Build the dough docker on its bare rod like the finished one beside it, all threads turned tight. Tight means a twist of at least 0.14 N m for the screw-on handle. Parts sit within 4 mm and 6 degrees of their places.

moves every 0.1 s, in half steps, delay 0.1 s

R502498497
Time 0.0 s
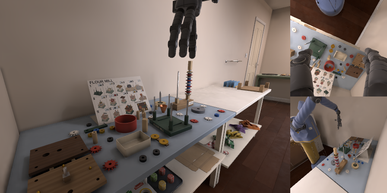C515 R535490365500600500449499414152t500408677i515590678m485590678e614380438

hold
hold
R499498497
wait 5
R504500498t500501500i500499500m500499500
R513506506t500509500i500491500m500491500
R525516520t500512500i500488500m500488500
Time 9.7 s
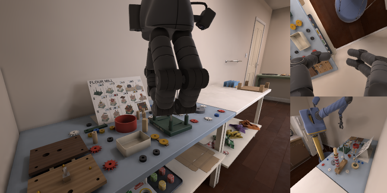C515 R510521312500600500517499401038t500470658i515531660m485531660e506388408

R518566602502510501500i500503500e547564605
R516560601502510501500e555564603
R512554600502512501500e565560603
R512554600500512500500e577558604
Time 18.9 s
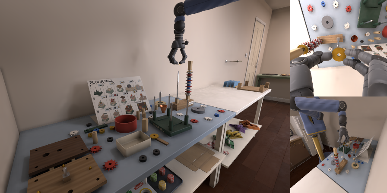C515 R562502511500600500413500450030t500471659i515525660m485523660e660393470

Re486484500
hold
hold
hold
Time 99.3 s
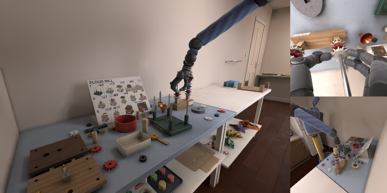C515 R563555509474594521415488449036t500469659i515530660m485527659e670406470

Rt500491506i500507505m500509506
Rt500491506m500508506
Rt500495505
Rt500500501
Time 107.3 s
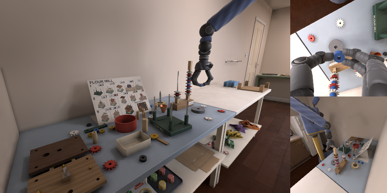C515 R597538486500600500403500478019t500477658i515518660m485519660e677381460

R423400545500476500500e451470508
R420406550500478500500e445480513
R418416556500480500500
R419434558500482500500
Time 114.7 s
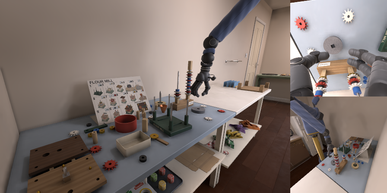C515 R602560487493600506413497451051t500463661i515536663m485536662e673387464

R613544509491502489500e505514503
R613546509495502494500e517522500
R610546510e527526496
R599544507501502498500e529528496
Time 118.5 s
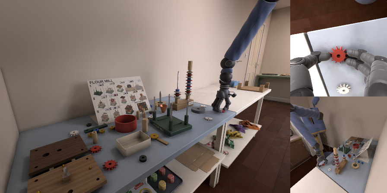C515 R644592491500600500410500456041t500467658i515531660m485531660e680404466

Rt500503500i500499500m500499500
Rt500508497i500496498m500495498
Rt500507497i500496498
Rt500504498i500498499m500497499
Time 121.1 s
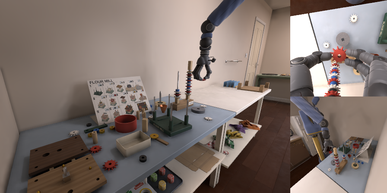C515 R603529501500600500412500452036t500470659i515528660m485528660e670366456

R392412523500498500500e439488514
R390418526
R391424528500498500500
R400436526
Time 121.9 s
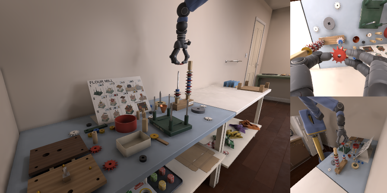C515 R564502511500600500413500451036t500470659i515528660m485528660e647360460

R486488503
hold
R497496498
hold
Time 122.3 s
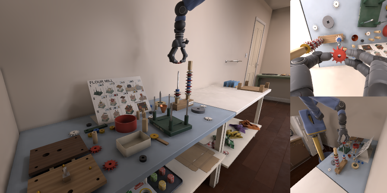C515 R562500512500600500413500451036t500470659i515528660m485528660e646360460

hold
R499498497500498500500
hold
hold
R501496498
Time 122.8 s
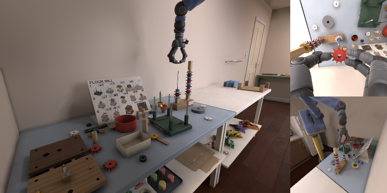C515 R562500512500600500413500450036t500470659i515528660m485528660e645360460

hold
hold
R504496498
hold
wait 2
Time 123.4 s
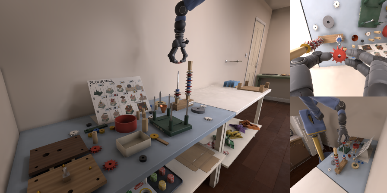C515 R562500512500600500413500450036t500470659i515528660m485528660e646360460

R502514494
R505530489
R506542487502500501500
R506544487
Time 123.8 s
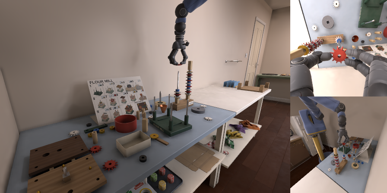C515 R563505511500600500413500450036t500470659i515528660m485528660e646361461

R506540487502500501500
R506534492
R503528492502500501500
R501524496
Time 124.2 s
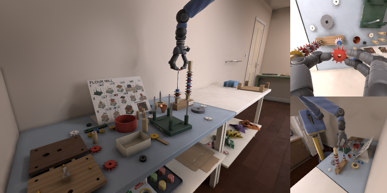C515 R564515509499600501413500450036t500470659i515528660m485528660e646366463

R499520497
R501518498
R502512497
R502506497503500502500
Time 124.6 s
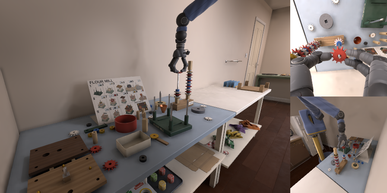C515 R564519509499600501413500450036t500470659i515528660m485528660e645368464

R502504497511500512500
R502504497519500522500
R505500496524500526500
R505500493524500529500
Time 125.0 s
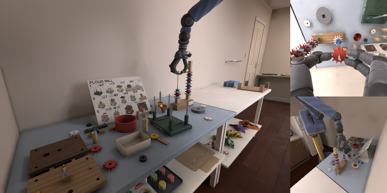C515 R564520509489599510414495450036t500470659i515528660m485528660e652368463

R502500494526500530500
R501502496522500527500e573530489
R499512497507500512500
R498526499492500497500
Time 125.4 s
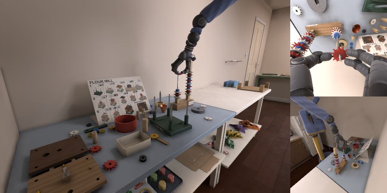C515 R564520509471592525415488449035t500470658i515529659m485527660e668370459

R496550499493500493500
R496566499
R499570497
R501566496500500500500
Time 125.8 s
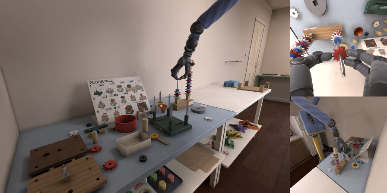C515 R563532509474594521415488449035t500471658i515530660m485526660e663375463

R502560494
R501554496e477544523
R499540497
R501526498
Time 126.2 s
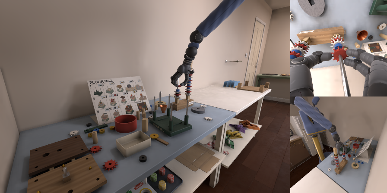C515 R564545509474594521415488449035t500471658i515530660m485526660e659383468

R499512497
R499504497t500501499i500497499
Rt500501500i500499500
Rt500499500i500501500m500501500
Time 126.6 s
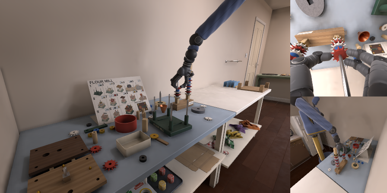C515 R564548509475594521415488449035t500471658i515529660m485526660e657385469

Rt500498500i500503500m500503500
Rt500496500i500504500m500504500
Rt500495500i500505502m500505500
Rt500491506i500507508m500509506
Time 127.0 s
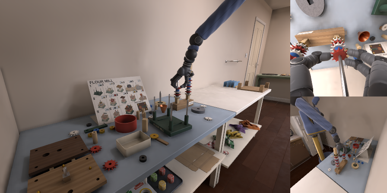C515 R564548509475594521415488449040t500468658i515533660m485529660e657385469

Rt500493506i500505505
Rt500496504m500506504
hold
hold
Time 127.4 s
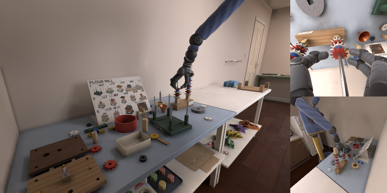C515 R564548509475594521415488449055t500461664i515538665m485538665e657385469

hold
hold
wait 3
R498498496
hold
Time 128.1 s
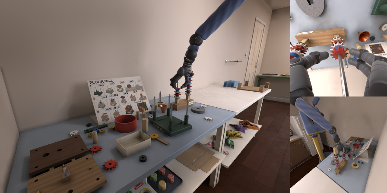C515 R564548509475594521415488449055t500461664i515538665m485538665e657385469

hold
hold
R503486492
R510476482
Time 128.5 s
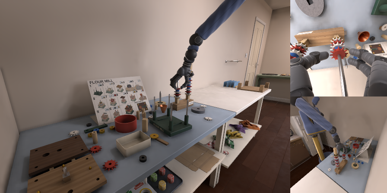C515 R564548508475594521415488449055t500461664i515538665m485538665e658385469

R519480465
R528490449500498500500t500502498i500496495m500496495
R531494441498496499500t500509496i500495498m500495498
R523494438498494496500t500505499e513494495
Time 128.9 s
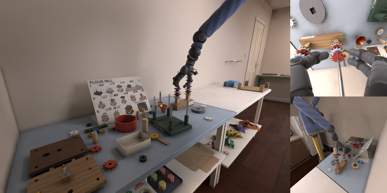C515 R568545501474594521415488449051t500462663i515536663m485536663e661382466

R496494439496486492500t500499499i500498498m500498498e485498504
R462492442493476488500t500504497i500498497m500497497e451500515
R426490445491462482500t500500497e416506527
R402490452486450478500t500502498i500496499m500495499e391518535
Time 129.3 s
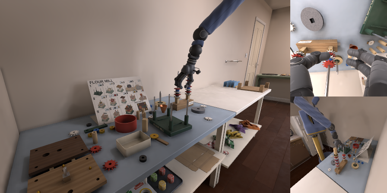C515 R563544487479597513425493435041t500468659i515532660m485532660e655380467

R391492469484444477500t500503500i500496500e380532537
R390498488482440480500t500507499i500496499m500497499
R399506516484438484500t500513496i500493497m500493497
R413514545485436490500t500501500i500498500m500498500
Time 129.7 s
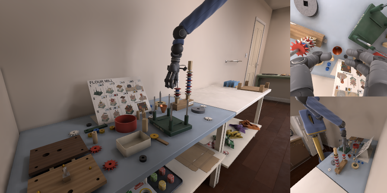C515 R543543483491600497453493412034t500472658i515528660m485528659e637384472

R430522571491432496500t500502499i500495499m500495499
R445526591496430502500t500494502i500502502m500503502
R456530603502428508500
R460532608505426511500
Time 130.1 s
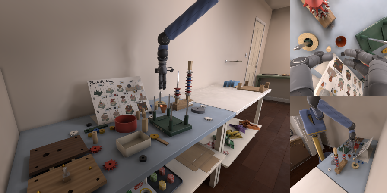C515 R529549499498599487501487401029t500473658i515525659m485525659e615394476

R454534607505426511500
R444534603506430509500
R430530585506438509500
R418524563504448508500
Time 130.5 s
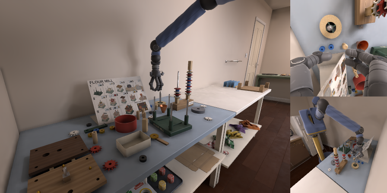C515 R517556521498599487552490415034t500471658i515527660m485527660e599406477

R422524543505460506500
R435528528507470505500
R459536513505480503500
R483544503503486502500
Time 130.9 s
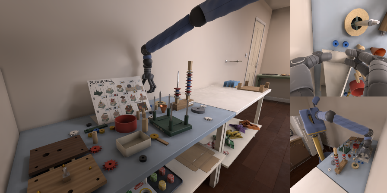C515 R501563530497599487574494433034t500471658i515527660m485527660e585430476

R497540498
R502530497
R502518497
R504510498
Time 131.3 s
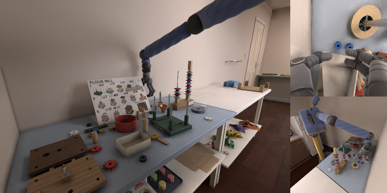C515 R499572530497599488577495436034t500471658i515527660m485527660e581441474

R504504498
hold
R505496496
hold
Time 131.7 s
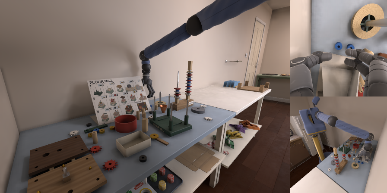C515 R499573530497599488576495436034t500471658i515527660m485527660e580443474

R505496496500500500500
hold
R505496496
Rt500502500i500499500m500499500
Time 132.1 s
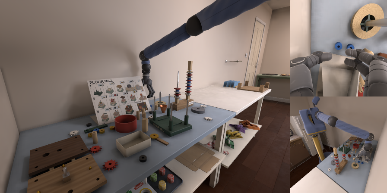C515 R499573530497599488576494436034t500471658i515527660m485527660e580443474

R505504496
R506516495
R506524495m500499500
R507526497
R505528496
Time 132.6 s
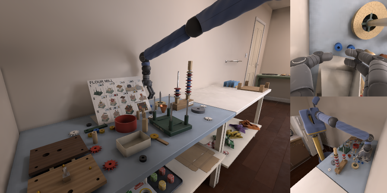C515 R499577530497599488576494436031t500473658i515526660m485526660e579446473

R506528495
R507526497
R506528495
R506526495
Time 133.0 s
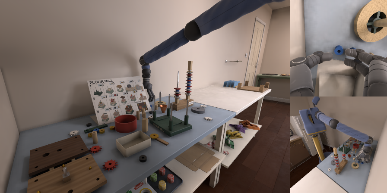C515 R499584531497599488576494436031t500473658i515526660m485526660e577452472

R506518495
R505510496
R505504496
hold
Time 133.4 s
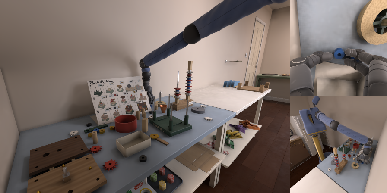C515 R499589530497599488576494436031t500473658i515526660m485526660e575456470

R508496496
hold
hold
Rt500503500i500497500m500497500
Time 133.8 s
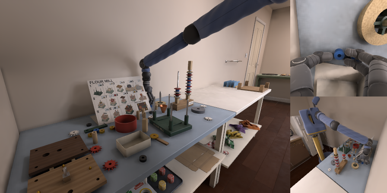C515 R499589530497599488576495436031t500473658i515526660m485526660e575456470

Rt500504500i500495500m500495500
Rt500504500i500495500
Rt500503500i500495500m500495500
Rt500503500i500495500m500495500
Rt500499500i500499500m500500499
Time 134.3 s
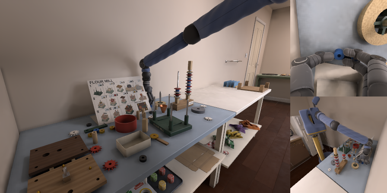C515 R499589530497599488576495436022t500476658i515521660m485521660e575456470

Rt500500499i500499499m500500499
Rt500501498i500499498
Rt500503499i500497499m500498500
Ri500497499
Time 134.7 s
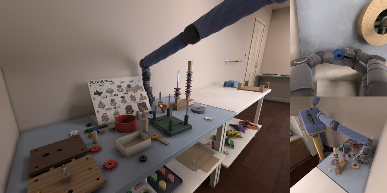C515 R499590530497599488576495436021t500477658i515521660m485520659e575456470

hold
Ri500496499
Rt500503499m500499500
hold
Rm500499500
hold
R511494495
